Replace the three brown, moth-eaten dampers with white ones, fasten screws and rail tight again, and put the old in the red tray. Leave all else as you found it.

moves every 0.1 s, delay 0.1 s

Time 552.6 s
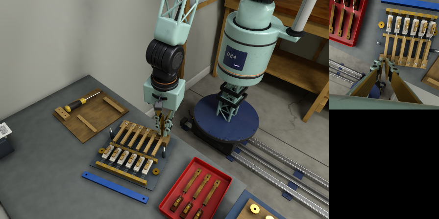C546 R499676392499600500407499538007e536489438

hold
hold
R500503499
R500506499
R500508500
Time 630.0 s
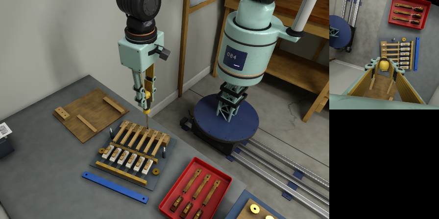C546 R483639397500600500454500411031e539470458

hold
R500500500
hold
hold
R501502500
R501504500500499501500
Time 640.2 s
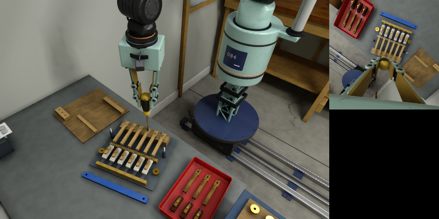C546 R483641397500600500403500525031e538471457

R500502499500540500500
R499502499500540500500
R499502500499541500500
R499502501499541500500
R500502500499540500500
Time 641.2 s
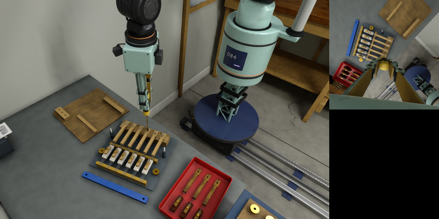C546 R483641397500600501522499597031e538472457

R500502500500541501500
R500502500500541501500
R500502500499540500500
R500502501499540500500
R500502500499540500500
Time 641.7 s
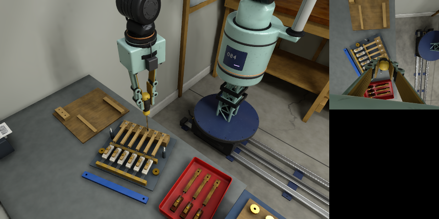C546 R483641397500600501580499560031e538471457

R500502500500540500500
R500502500500540501500
R500502500500540501500
R500502500500540500500
R500502500500535500500
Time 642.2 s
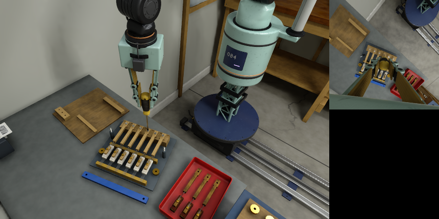C546 R483641397500600500598500480031e538471457

R500502500500520501500
R500502500500506501500
hold
hold
R500497501
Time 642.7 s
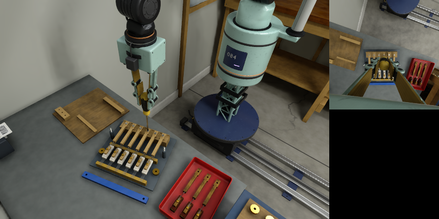C546 R483641397501600500586500449031e537471457

R500493500500497501500
R500493500500483501500
R500497499500468500500
R499501500501461500500
R499500500501460500500
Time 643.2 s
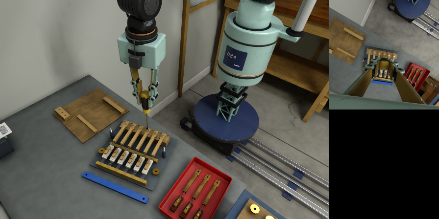C546 R483639397500600500596500473031e539470458

R500500500500461500500
R500499500500461500500
R500500500500461500500
R500500499500460500500
R500500499500460500500
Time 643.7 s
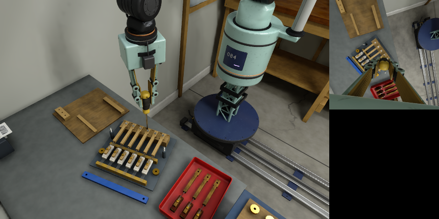C546 R483640397500600500588500547031e539470458

R500499500500461500500
R500499500500460500500
R500500500500460500500
R500500499500461500500
R500500499500460500500
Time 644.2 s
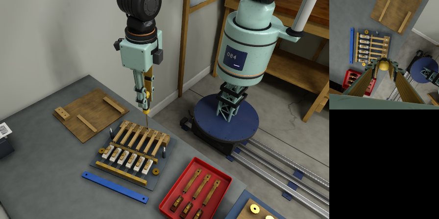C546 R483640397500600500530500596031e539470458

R500500500500460500500
R500500500501461500500
R500500500500460500500
R501500499500460500500
R501499500500460500500
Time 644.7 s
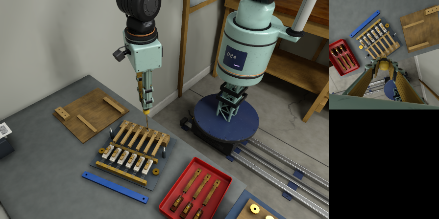C546 R483640397500600500455500589031e538470458

R500499500500461500500
R500500500500461500500
R500500500500460500500
R501500500500460500500
R501500500500460500500
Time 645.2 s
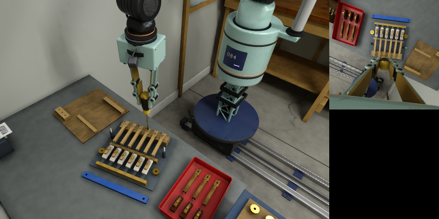C546 R483640397500600500405500532031e538470458

R500500500500460500500
R500499501500460500500
R500499501500460500500
R500500501500460500500
R500500500500461500500
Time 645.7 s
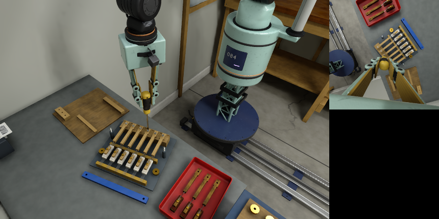C546 R483639397500600500410500456031e538470458

R500500500500461500500
R500500500500460501500
R500500501500464501500
R500499501500479500500
R500499500
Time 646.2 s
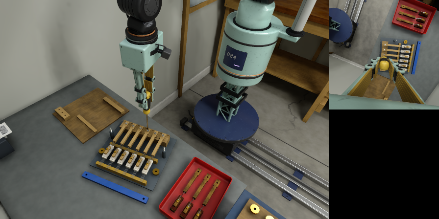C546 R483640397500600500464500407031e539470458

hold
R500500500500500500500
R500500500
hold
R500501500
R500503500
R500506500
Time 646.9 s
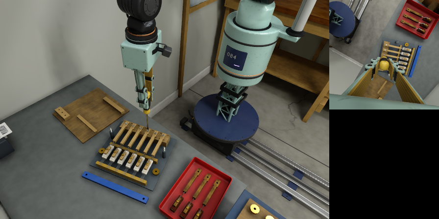C546 R483640397500600500469500405031e538470458

R500506500500503500500
R500503500500518500500
R500503500500533500500
R500502500500539500500
R500502500500540500500
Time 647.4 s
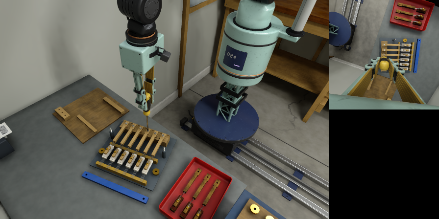C546 R483641397500600500445500416031e538471457

R500502499500541500500
R500502499500541500500
R500502500500540500500
R500502500499540500500
R500502500499540500500
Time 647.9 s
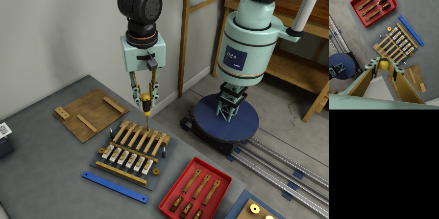C546 R483641397500600501402500479031e538471457

R500502499500540500500
R499502499500540500500
R499502500499540500500
R499502501499540500500
R499502500499540500500
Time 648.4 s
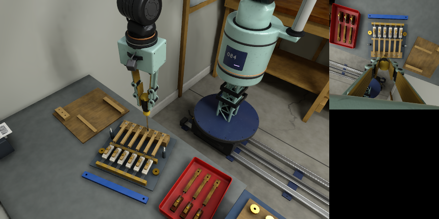C546 R483642397500600501415499553031e538472456

R500502499500540500500
R500502500499540500500
R500502500499540500500
R499502500499540500500
R499502500500540500500
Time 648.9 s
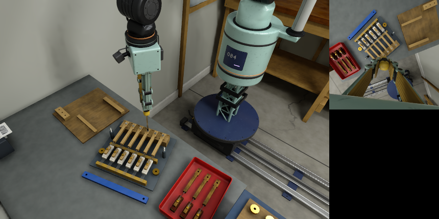C546 R483642397500600500477500597031e538472457

R500502500499540500500
R500502501499540501500
R500502500500540500500
R499502500500540500500
R500502500499540500500
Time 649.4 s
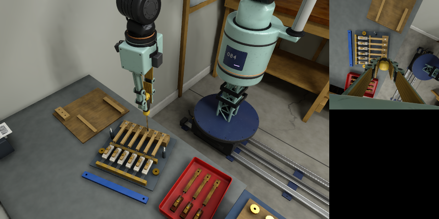C546 R483642397500600500544500590031e537472457

R500502501499540501500
R500502500500540501500
R500502500500540500500
R500502500500540500500
R500502500500540500500
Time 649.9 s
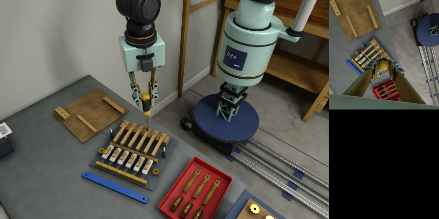C546 R483642397500600500597500526031e537472457

R500502500500540500500
R500502500500540501500
R500502501500536501500
R500502500500520500500
hold
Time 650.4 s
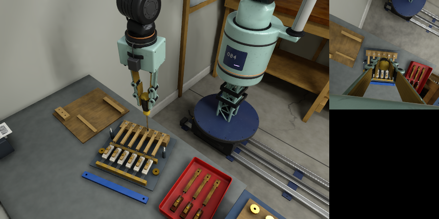C546 R483642397500600500589500454031e538471457

hold
R500497500
R500493500500497500500
R499493500500483500500
R499498500500467500500
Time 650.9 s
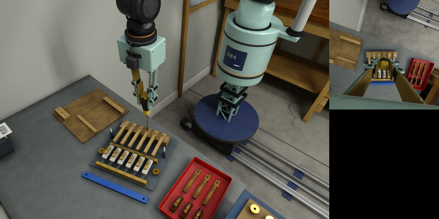C546 R483640397500600500587500451031e538471458

R499500500500461500500
R500500500500461500500
R500499499500461500500
R500500499500461500500
R500500500500460500500
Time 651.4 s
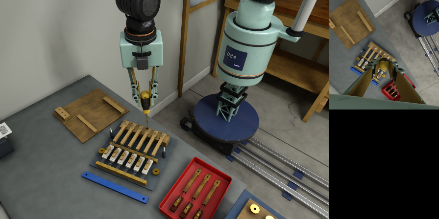C546 R483640397500600500598500519031e538471458

R500500500500460500500
R500500500500460500500
R500499499500461500500
R500500499500461500500
R500500500500460500500
